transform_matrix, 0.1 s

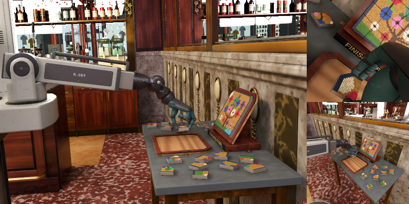R 677 51 66, 4 -1 -100, 99 -11 4, 40, tips 15 17 122, 24 72 123, 6 72 123, -8 28 64, -17 31 57. Base. Camera 319 -1303 410, 16 97 -16, 98 -17 -4
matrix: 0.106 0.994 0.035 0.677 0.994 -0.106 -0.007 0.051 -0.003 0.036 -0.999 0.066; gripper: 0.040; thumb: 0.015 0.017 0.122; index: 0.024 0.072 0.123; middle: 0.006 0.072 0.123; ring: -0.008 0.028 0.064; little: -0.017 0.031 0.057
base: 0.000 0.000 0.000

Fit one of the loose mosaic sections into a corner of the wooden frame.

matrix: 0.104 0.994 0.033 0.680 0.995 -0.104 -0.007 0.053 -0.004 0.034 -0.999 0.065; gripper: 0.025; thumb: 0.016 0.037 0.117; index: 0.023 0.061 0.121; middle: 0.006 0.062 0.120; ring: -0.008 0.028 0.063; little: -0.016 0.031 0.058
